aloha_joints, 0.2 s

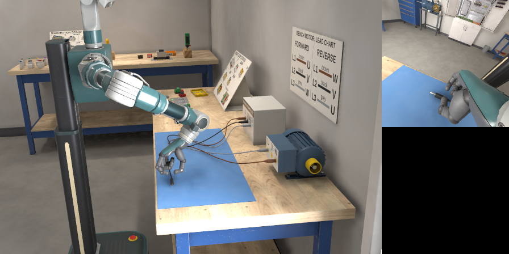R joints 98 69 -128 102 -88 101 39, 332 -431 848, -1 -35 -94, -100 0 1, 8, tips 18 31 106, 18 64 108, 6 43 74, -10 40 66, -22 39 59. Torso joints 684. Base. Camera 300 -1788 1502, 8 94 -33, 99 -9 -4
[1.710, 1.207, -2.241, 1.779, -1.540, 1.764, 0.680, 0.08, 0.018, 0.031, 0.106, 0.018, 0.064, 0.108, 0.006, 0.043, 0.074, -0.010, 0.040, 0.066, -0.022, 0.039, 0.059, 0.684, 0.000, 0.000, 0.000]

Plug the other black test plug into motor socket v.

[1.669, 1.195, -2.249, 1.742, -1.557, 1.719, 0.661, 0.09, 0.018, 0.031, 0.106, 0.018, 0.064, 0.108, 0.006, 0.044, 0.074, -0.010, 0.040, 0.065, -0.021, 0.039, 0.059, 0.684, 0.000, 0.000, 0.000]
